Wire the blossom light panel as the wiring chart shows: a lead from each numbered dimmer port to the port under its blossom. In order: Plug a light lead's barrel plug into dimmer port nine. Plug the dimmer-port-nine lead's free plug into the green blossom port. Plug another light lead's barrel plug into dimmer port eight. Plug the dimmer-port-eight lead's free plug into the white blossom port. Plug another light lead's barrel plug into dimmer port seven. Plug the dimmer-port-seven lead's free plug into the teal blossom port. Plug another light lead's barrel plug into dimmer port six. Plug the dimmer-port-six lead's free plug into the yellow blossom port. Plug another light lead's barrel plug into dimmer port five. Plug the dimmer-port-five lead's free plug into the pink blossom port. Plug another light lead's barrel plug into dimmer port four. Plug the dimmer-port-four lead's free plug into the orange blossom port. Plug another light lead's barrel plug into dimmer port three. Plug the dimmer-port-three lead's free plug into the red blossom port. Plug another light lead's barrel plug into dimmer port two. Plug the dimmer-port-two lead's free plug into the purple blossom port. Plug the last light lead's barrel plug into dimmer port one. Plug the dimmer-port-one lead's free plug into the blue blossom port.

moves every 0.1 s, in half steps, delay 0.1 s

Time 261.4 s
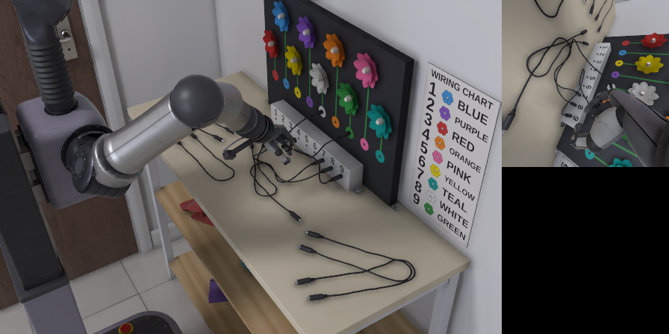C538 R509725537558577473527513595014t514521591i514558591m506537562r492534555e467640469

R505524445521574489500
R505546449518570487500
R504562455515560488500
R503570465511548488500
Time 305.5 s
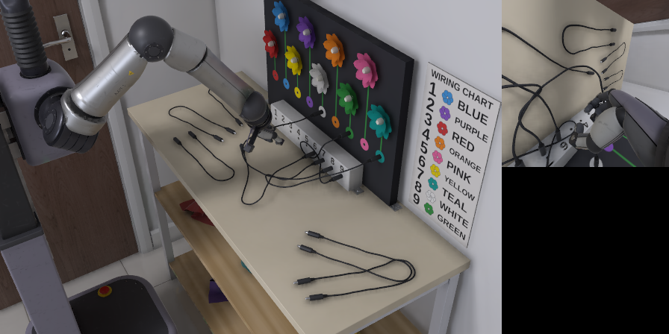C538 R498729569563575520440532573013t514521590i514557591m505536562r492534555e438634526

R453460555517432518500e511510505
R458482562515428522500e530532514
R460494564513426522500
R460502566511426523500
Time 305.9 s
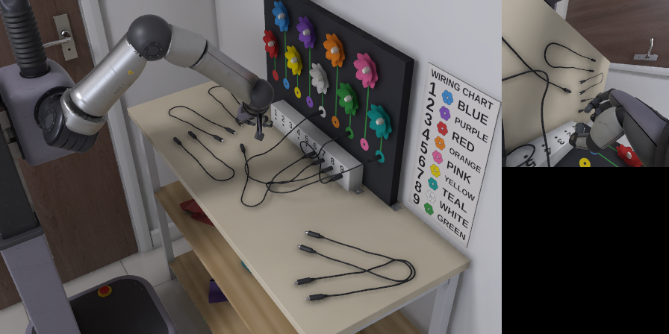C538 R489724580539578549412517543013t514521590i514557591m505536562r492534555e442637528

R458510564511428525500e542566559
R460526560507432523500e540576573
R461548556505438524500e533588578
R466562547503448520500e526594577
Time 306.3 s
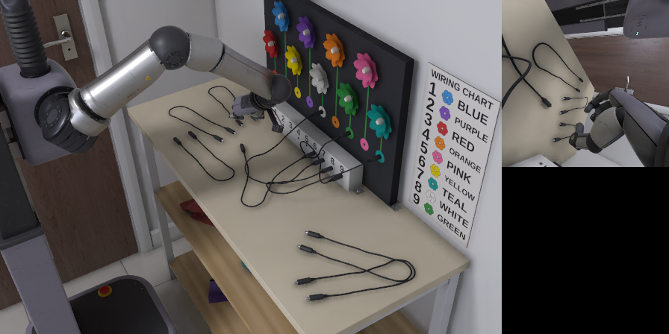C538 R482728591504578562400503504013t514521590i514557591m505536562r492534555e448650540

R471570538502458516500e521594566
R479568527501472510500
R486568514501484504500
R493560505
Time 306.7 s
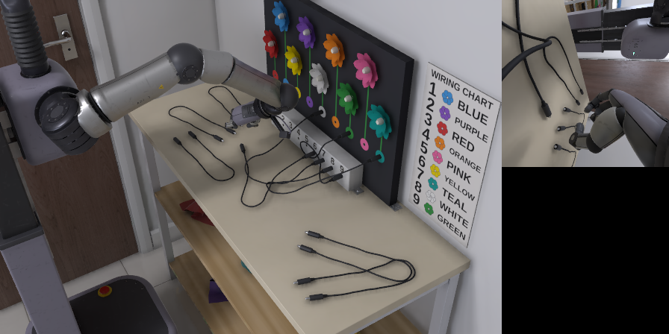C538 R477741596486577562401495484013t514521590i514557591m505536562r492534555e452665549

R496548501500498500500
R498532500
hold
hold
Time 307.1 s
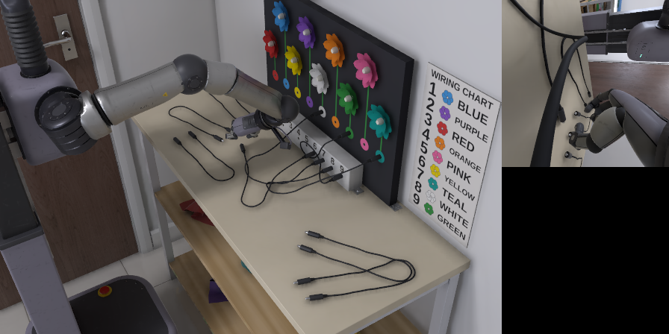C538 R477748596485577561402494483013t514521590i514557591m505536562r492534555e453670550

hold
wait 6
R496506503
R496516503
R496520503
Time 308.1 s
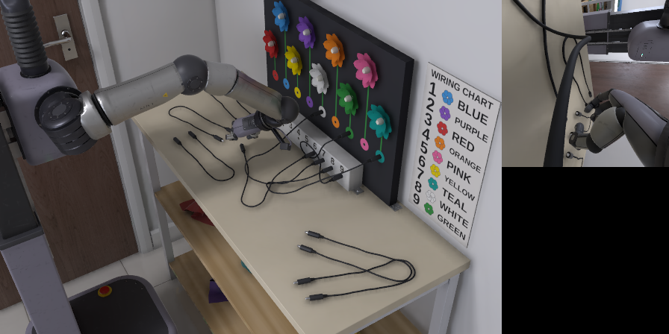C538 R477748596485577561402495483013t514521590i514557591m505536562r492534555e453671551

R498518500
hold
R498504500
hold
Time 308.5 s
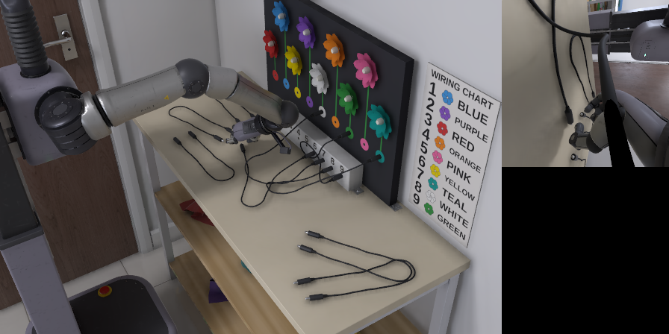C538 R477751596485577561402495483013t514521590i514557591m505536562r492534555e453673551

hold
hold
R496500499500496498500
R496504497500492498500
R496516499e496516513
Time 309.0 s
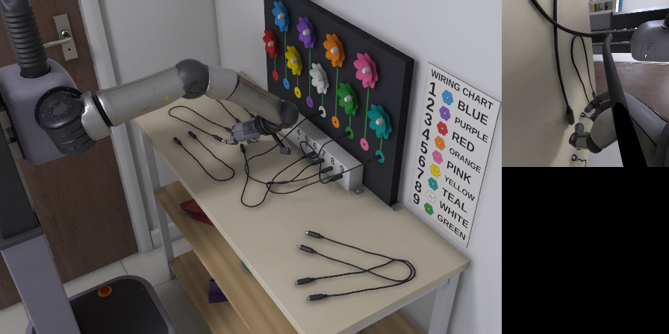C538 R477752596484578561402495481013t514521590i514557591m505536562r492534555e453673551

R496526499e498526516
R498528500e501528510
R496524501
R498518500500500500500
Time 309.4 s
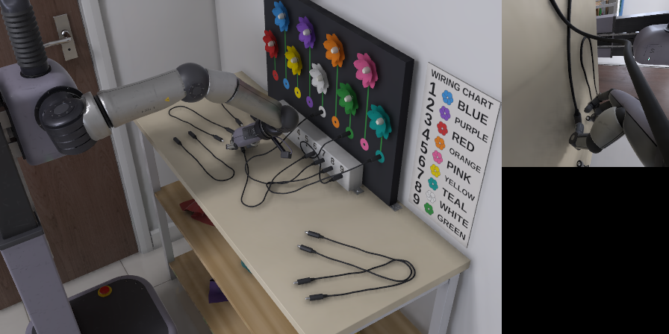C538 R477756596483578561402495479013t514521590i514557591m505536562r492534555e453678553

R498512500
R498506500
Rt500500501
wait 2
Rt501504501i500496501
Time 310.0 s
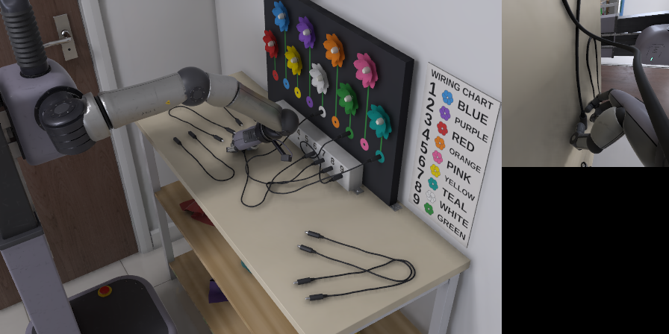C538 R477758596483578561402495479012t513522590i514557591m505536562r492534555e453679553

hold
Ri501495500
Rt502503500i501495500
Rt501502500i500495500
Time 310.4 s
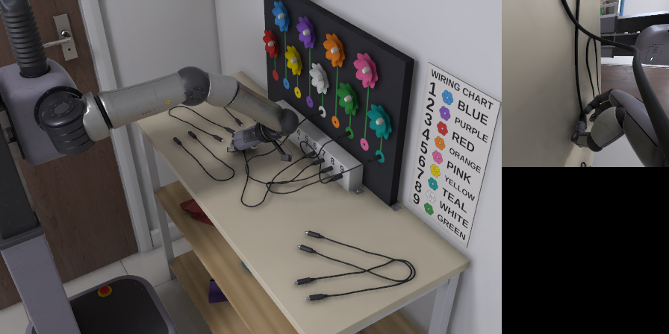C538 R476758596483578561402495479006t513526590i515553592m505536562r492534555e453679553

Rt501499500i500495500
Rt501496500i501495500
Ri501495500
Ri500495500
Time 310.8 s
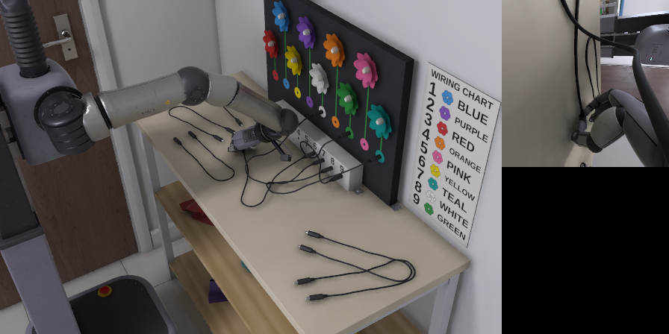C538 R476758596483578561402495479006t514524590i516548592m505536562r492534555e453679553

Ri500495500
Ri500497500
Rt500504499i501497498r500500499
Rt501508498i502494496m500500498r500500497
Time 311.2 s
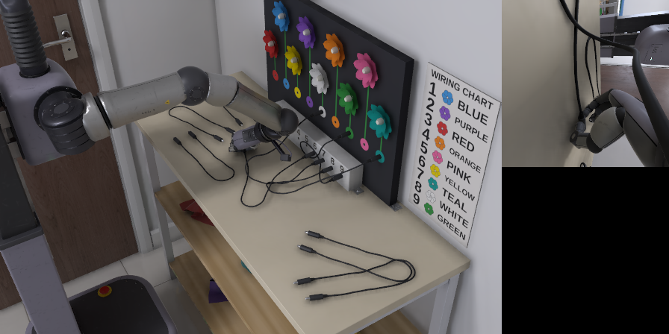C538 R476757596483578561402495479005t514523590i516545592m505536562r492534555e453679553

Rt501511496i502491494m500500497
Rt501509497
Rt501509496i501490495m500500497r500500498
Rr500500498
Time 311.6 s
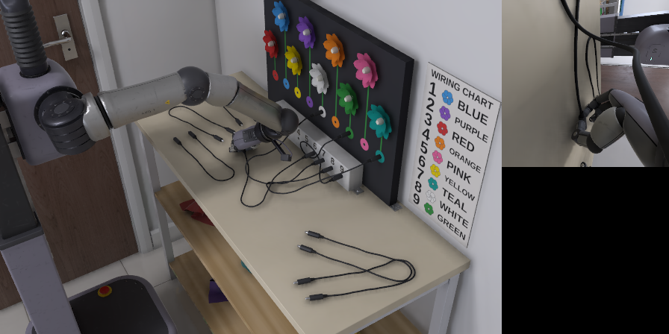C538 R477758596483578561402495479003t514526590i516546591m505536559r492534552e453679553

Rm500500497r500500498
R498500502
R498492502m500500497r500500498
R498476502
R498454502t501508496i502491494m500500498r500501498
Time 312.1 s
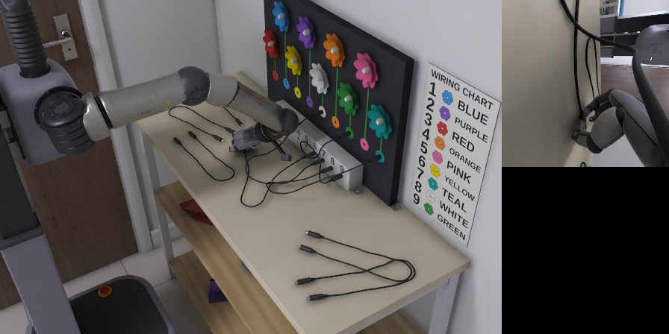C538 R477757596483578561402495479003t514526591i516546592m505536555r492534549e453678553

R498436502500506498500t501504498i502494497m500501498r500501498
R501428504501516494500t501503498i501495497
R505434505500532488500m500501499r500501499
R512448511502554482500
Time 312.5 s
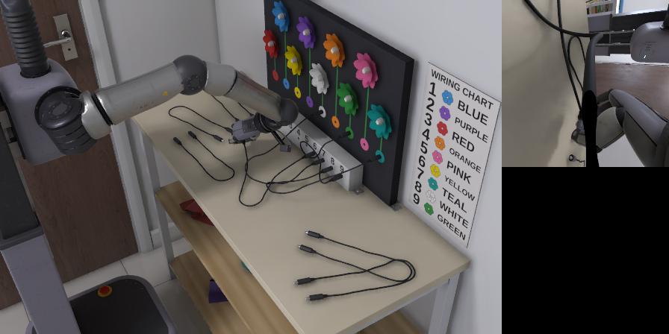C538 R477747596488578562401497485003t515526591i516546592m505537553r492535547e451665552

R514460516499570476500
R517468518497578474500
R519470518492580473500t499505498i501494497e455410484
R519472518488582473500t500506497i502493496e450420490
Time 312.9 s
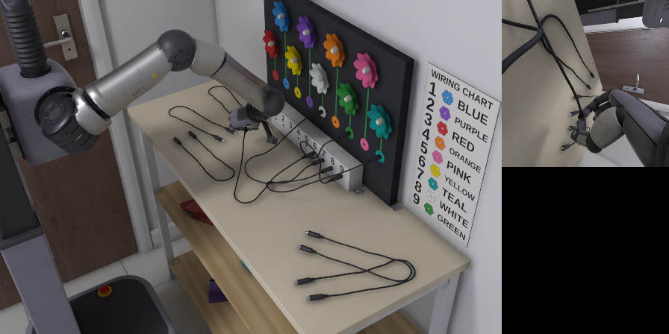C538 R481740599524577559404511525003t515526591i516546592m505538553r492536547e445648549

R519472518484582474500t500507496i502492495
R519472518483582476500t500508496i501491494
R523474519481576480500t501508496i500490494
R529480522484566484500t501508496i498490494
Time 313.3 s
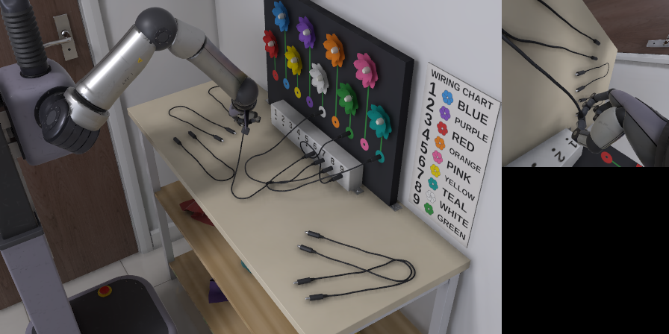C538 R486735601559575531430528566002t514527590i520545592m505538553r492536547e435638551

R540486527486550488500t502508496
R548494530491530493500t503507496i501490494
R548498530496516497500t502504498i500493496
R542500525t502503498i501495497
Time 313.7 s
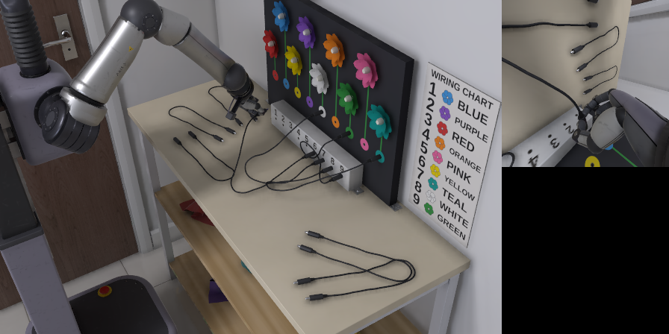C538 R494733605569572507453537580003t515526590i515546592m505538553r492536547e430640561

R526500517
R513500510
Rt500503498
hold
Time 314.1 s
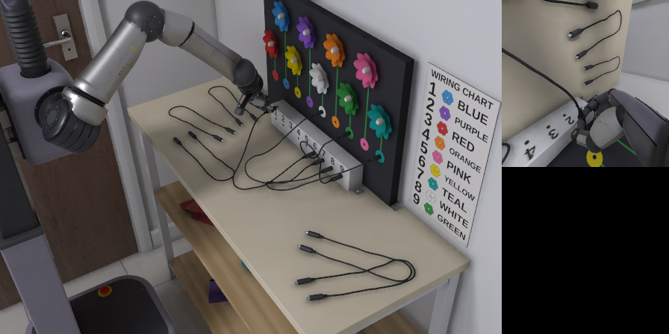C538 R499734608569572506454537581003t516526590i516546592m505538552r492536547e430643564

hold
R507492505498500500500
R518486514498502502500e501512510
R533478524497502506500e506524515
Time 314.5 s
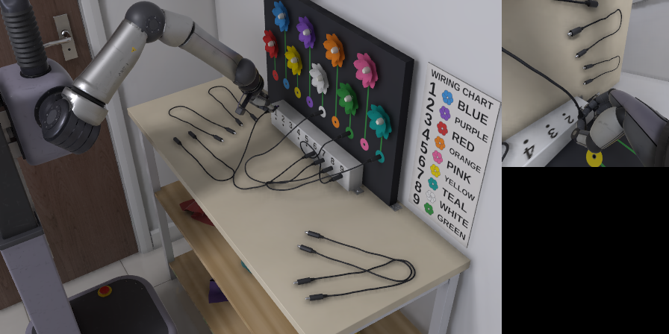C538 R500733608569572505454538580003t515526590i516546592m505538552r492536547e430644565

R542474529495504507500e514532514
R544472528495504507500e518536514
R540476525497504506500t500504498i501494496
R531482518t500505497i501493495
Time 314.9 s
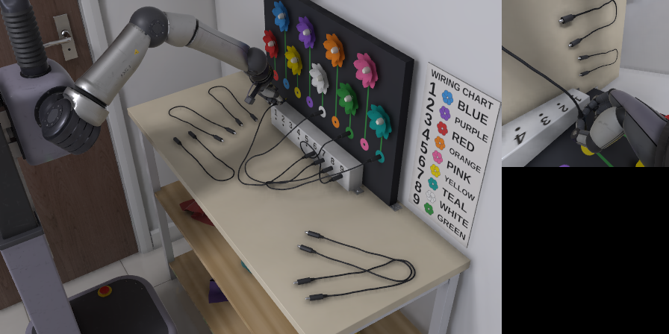C538 R507729613566575502454538580003t515526590i516546592m505538552r492536547e433650567

R520490513t500504498i500494496
R513496510t500503498i500495497
R509498507
R507498505
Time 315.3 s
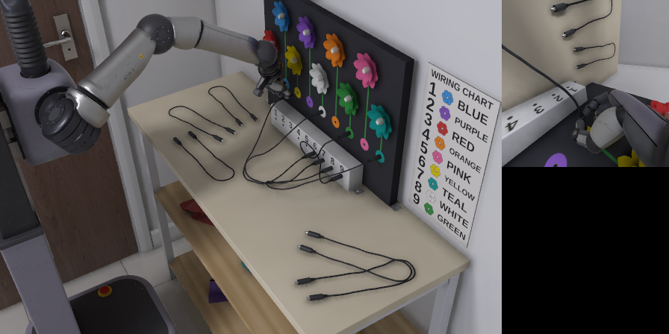C538 R511728615564576501454537581003t515526590i516546592m505538552r492536547e435654568

R507498505
R505498505
R505498505
hold
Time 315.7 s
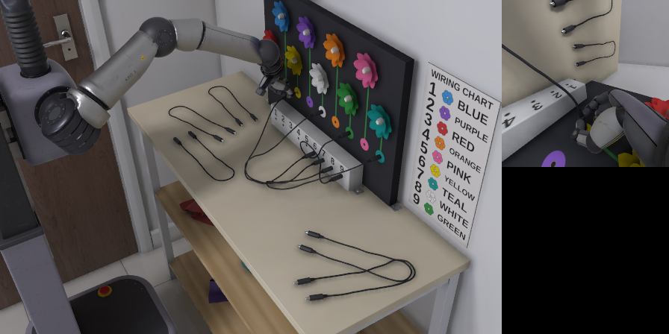C538 R512728616565576502454537581003t515526590i516546592m505538552r492536547e435655568

hold
R500496502
hold
Ri501494497
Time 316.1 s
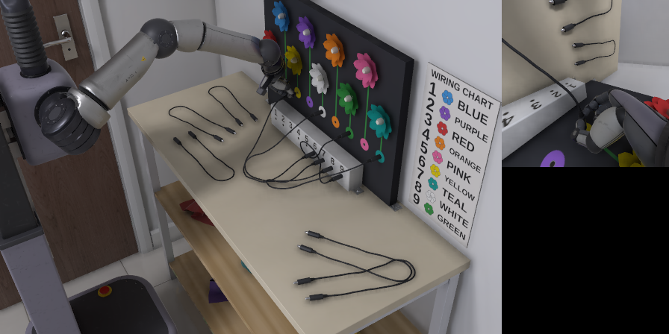C538 R512728616565576502454537581003t516526590i516546592m505538552r492536547e436656568

Rt499505497i501493496
Rt499506497i501492495
Rt500509496i502489494
Rt501514492i504485489m500500501
